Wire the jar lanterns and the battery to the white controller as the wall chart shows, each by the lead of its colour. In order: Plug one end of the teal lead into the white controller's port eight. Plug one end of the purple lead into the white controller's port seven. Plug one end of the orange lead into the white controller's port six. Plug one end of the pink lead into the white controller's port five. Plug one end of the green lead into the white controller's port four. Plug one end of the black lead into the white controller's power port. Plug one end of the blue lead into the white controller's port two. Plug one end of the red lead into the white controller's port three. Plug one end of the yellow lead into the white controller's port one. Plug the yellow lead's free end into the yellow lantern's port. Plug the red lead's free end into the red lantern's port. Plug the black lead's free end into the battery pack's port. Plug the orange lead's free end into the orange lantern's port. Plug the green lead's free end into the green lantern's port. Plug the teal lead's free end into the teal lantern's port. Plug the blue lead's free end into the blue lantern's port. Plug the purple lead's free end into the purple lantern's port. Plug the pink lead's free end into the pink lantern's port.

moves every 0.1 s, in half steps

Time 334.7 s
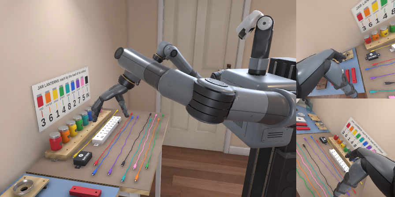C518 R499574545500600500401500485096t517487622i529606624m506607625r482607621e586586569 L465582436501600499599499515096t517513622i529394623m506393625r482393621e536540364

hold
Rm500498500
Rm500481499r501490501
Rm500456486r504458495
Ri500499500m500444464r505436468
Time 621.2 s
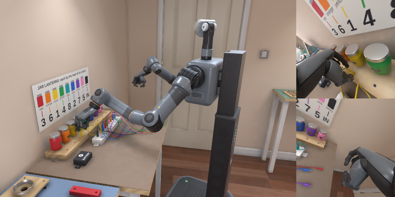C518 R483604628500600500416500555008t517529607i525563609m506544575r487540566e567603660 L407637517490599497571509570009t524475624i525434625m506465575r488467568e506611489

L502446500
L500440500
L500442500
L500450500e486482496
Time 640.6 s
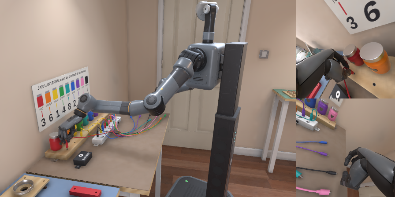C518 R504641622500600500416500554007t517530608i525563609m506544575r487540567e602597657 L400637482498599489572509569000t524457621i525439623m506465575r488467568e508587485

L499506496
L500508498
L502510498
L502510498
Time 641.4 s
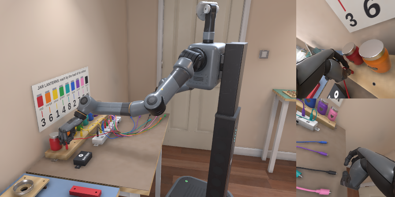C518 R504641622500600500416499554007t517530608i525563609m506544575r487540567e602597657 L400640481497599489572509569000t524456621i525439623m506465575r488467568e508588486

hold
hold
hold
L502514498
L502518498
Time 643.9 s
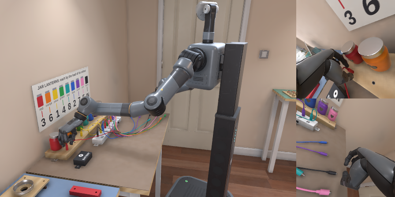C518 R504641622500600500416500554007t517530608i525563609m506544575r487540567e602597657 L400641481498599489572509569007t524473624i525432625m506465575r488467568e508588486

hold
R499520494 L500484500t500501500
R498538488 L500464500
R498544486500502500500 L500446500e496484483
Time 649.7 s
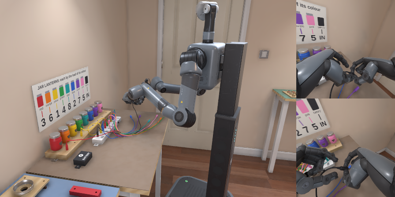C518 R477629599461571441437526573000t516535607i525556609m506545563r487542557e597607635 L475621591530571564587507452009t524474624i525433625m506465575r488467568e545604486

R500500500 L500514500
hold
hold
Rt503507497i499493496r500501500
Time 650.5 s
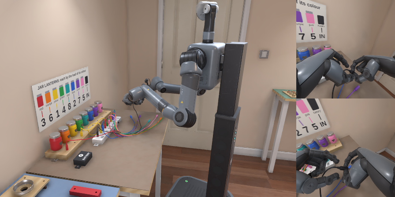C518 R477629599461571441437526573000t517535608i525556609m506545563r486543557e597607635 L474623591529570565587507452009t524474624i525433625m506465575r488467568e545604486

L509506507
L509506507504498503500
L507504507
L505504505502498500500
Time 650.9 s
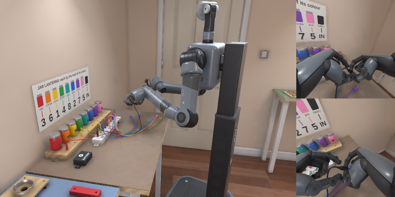C518 R477629599461571441437526573000t517535607i525556609m506545563r486543557e597607635 L476624593528569566588509453008t524474624i525433625m506465575r488467568e548605487

hold
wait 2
Lt500495500i500503500
Lt500491499i500506499
Lt500491499
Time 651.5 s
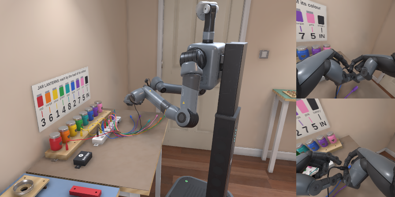C518 R477629599461571441437526573000t517535607i525556609m506545563r486543557e597607636 L476624593528569567588509454004t523470624i525435625m506465575r488467568e548605487

Lt501490498i500506498
Lt501491498i500506498
Lt501491498
Lt501492498i500506498
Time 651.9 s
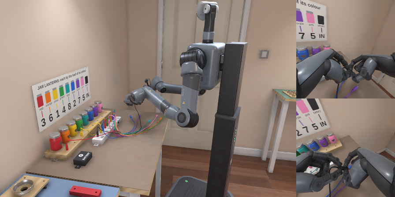C518 R477629599461571441437526573000t517535607i525556609m506545563r486543557e597607635 L476624593527569567588509454000t524461622i525440623m506465575r488467568e549605487

Lt501491498
Lt501490497
Lt501489496
Lt501487495
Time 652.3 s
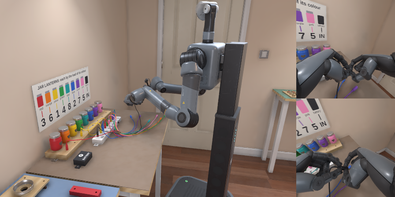C518 R477629599461571441437526573000t517535607i525556609m506545563r486543557e597607635 L476624593528569567588509454000t524458622i525439623m506465575r488467568e549605487

Lt501487494
Rt502505498i499494497 Lt501487494
Rt501502499i500498499
Rt500499500i500501500
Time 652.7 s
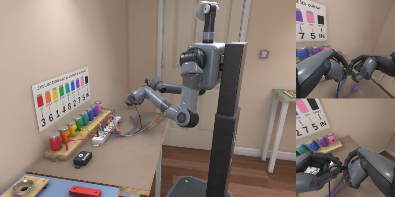C518 R477629599461571441437526573000t518535608i525557609m506545563r486543557e597607635 L476624593528569567588509454000t524456621i525437624m506465575r488467568e549605487

Ri500501500
Rt499498500i500502500
Rt500497500i500502500
Rt500495500i501505500m500500502r500499501
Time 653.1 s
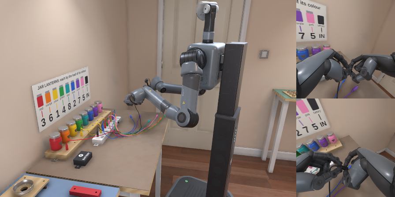C518 R477629599461571441437526573003t517532608i525560609m506545563r486543557e597607635 L476624593528569567588509454000t524455621i525437624m506465575r488467568e549605487

Rt500497500i500505499m500499506r500499505
Rt500498500m500498507r500497507
Ri500501500m500499508r500498507
Rm500500506r500499505
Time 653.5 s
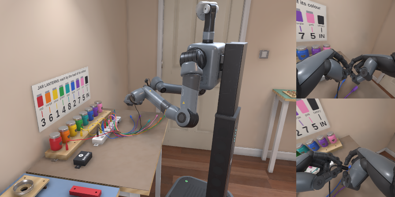C518 R477629599461571441437526573007t517530608i526564609m506543571r487540564e597607635 L476624593527569567588509454000t524455621i525437624m506465575r488467568e549605487

Rr500500503
Rr500500502
Rm500500501
R502500502
R507496509
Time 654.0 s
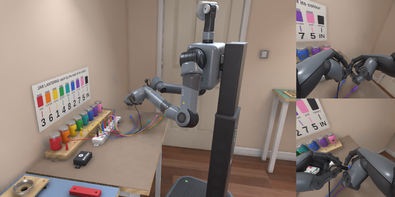C518 R477629599461571441437526573008t517529608i525564609m506544574r487540566e597607635 L476624593527569567588509454000t524455621i525437624m506465575r488467568e549605487

R516492518
R524490528e525494524
R534490533500500498500 L498498498498500500500
R544490532509496493500 L492492487496498501500
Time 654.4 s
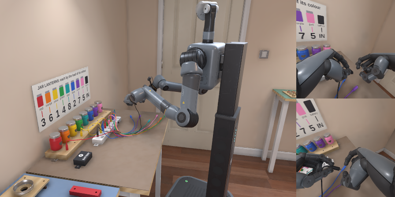C518 R482627604461571442437526573008t517529608i525564609m506544575r487540566e602606639 L476624593528569566588509454000t524455621i525437624m506465575r488467568e548605487

R551490527518494490500 L482484471494494501500
R553490522524494489500 L471478451490490501500
R556494516524492487500 L463474436486490502500
R557498510524492485500 L458476423483488504500
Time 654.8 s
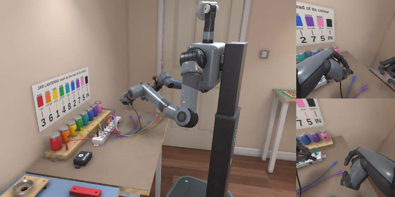C518 R496625610471584453435519574008t517529608i525564609m506544575r487540566e608604645 L469619581522576562591506460000t524455621i525437624m506465575r488467568e547603483

R558502504524492485500 L456478415481486503500
R559506498524492487500e518490519 L456480411482486501500
R559508494524492487500e516490516 L456482411482486501500
R558512492524494487500e515494510 L456486409481486503500
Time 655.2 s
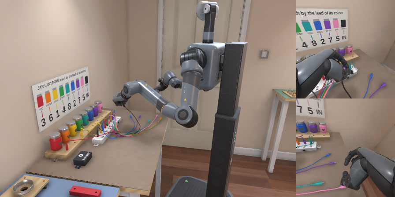C518 R509627610481593468433512573008t517529608i525564609m506544575r487540566e612603648 L459616561514584553595503469000t524455621i525437624m506465575r488467568e545599476

R556518488524494487500 L458486409479486503500
R553522481524492485500 L458488411479484503500
R549526479524492485500 L458490409481484503500
R542532478522492487500 L457492407482486501500
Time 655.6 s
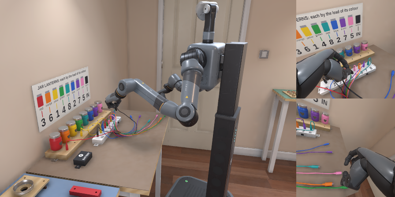C518 R520632607492599485430505571008t517529608i525564609m506544575r487540566e614602648 L450614541507591542598502480000t524455621i525437624m506465575r488467568e545594470

R534536476522494489500 L458492409482486501500
R521534479518494490500 L458494409481486503500
R513530482513496492500e481506491 L458498409481486503500
R506524487511498493500 L458498409479484503500
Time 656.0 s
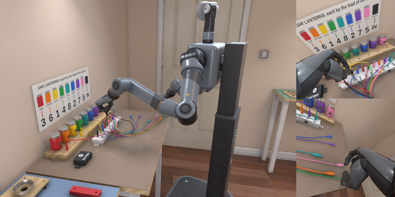C518 R525639603499600497427501569008t517529608i525564609m506544575r487540566e612604646 L441613521502596530599501490000t524455621i525437624m506465575r488467568e543590465

R501516492509498495500 L458500409479484503500
R499508496 L458502409481486503500
R500504500 L459504407481486503500
L460506410481484503500
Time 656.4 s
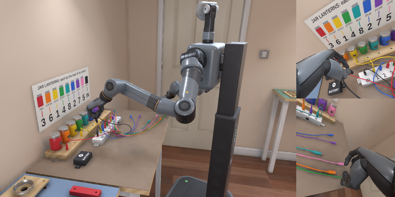C518 R525641603500600500427500568008t517529608i525564609m506544575r487540566e610604645 L432614500498599516600502501000t524455621i525437624m506465575r488467568e540586462

L460508410481484503500
L460514410479486503500
L460520413481486503500
L465524422486490502500
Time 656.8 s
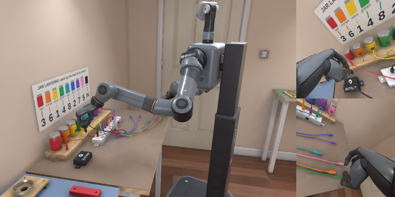C518 R525641603500600500427500568008t517529608i525564609m506544575r487540566e611604645 L423617480495600502599505511000t524455621i525437624m506465575r488467568e537584461

L469528431492494501500
L478532444496496501500
L482536459
L489534476
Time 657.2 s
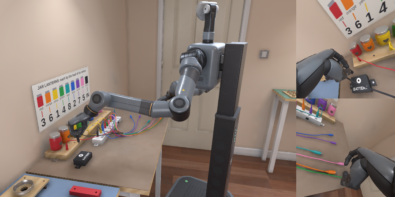C518 R525641603500600500427500568008t517529608i525564609m506544575r487540566e611604645 L418625469495600499599505512000t524455621i525437624m506465575r488467568e534583462

L495526489
L499516496
hold
hold
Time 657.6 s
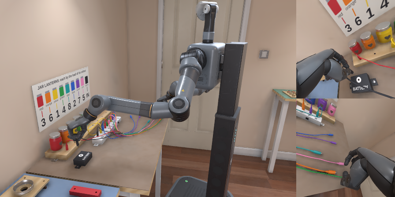C518 R525641603500600500427500568008t517529608i525564609m506544575r487540566e611604645 L418627468495600499599505512000t524455621i525437624m506465575r488467568e534584463

hold
hold
hold
hold
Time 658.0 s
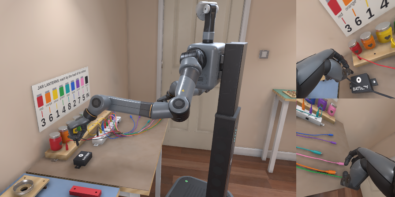C518 R525641603500600500427500568008t517529608i525564609m506544575r487540566e611604645 L418627468495600499599505512000t524455621i525437624m506465575r488467568e534584463

L508512501500500502500
L514524500499500504500
L518530501499500506500
L520530501499500508500
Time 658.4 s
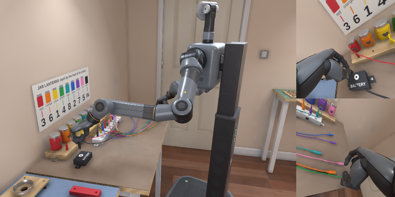C518 R525641603500600500427500568008t517529608i525564609m506544575r487540566e611604645 L421632468491600499599509512000t524455621i525437624m506465575r488467568e538586463

L516530500499500506500
L508522499499502504500
L500516498
L496512497500500502500
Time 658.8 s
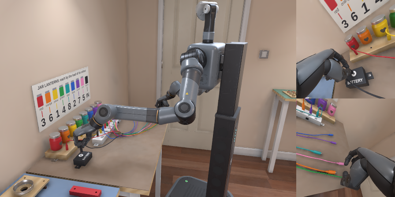C518 R525641603500600500427500568008t517529608i525564609m506544575r487540566e611604645 L422637468489599498599511511000t524455621i525437624m506465575r488467568e541588464

L496510497
L496508497
L498506498
L498506498
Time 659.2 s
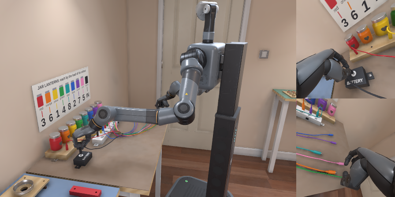C518 R525641603500600500427500568008t517529608i525564609m506544575r487540566e611604645 L422639468488599498599512512000t524455621i525437624m506465575r488467568e541589465

L500508498
L500510498
L502512498
L502514498
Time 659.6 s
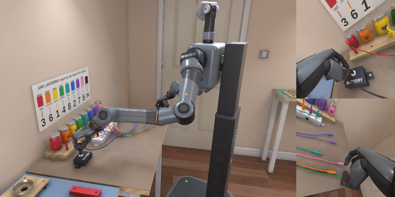C518 R525641603500600500427500568008t517529608i525564609m506544575r487540566e611604645 L421640467487599498598513512000t524454620i525436624m506465575r488467568e540589466

Lt502494499
Lt502495499
hold
hold
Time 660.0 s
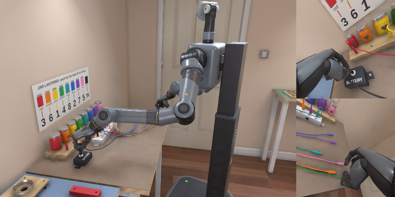C518 R525641603500600500427500568008t517529608i525564609m506544575r487540566e611604645 L422640467487599498598513512000t525454621i525436624m506465575r488467568e541590466

L502512498t501493498
L504514499
L504518499
L502524498
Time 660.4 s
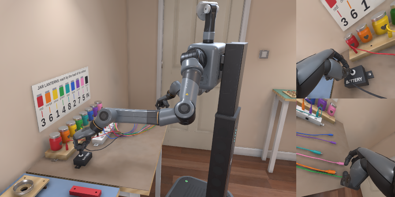C518 R525641603500600500427500568008t517529608i525564609m506544575r487540566e611604645 L422640467487599498598513512000t525454621i525436624m506465575r488467568e541590466

L500528498
L500530498
R496500497
L503520496t499493497
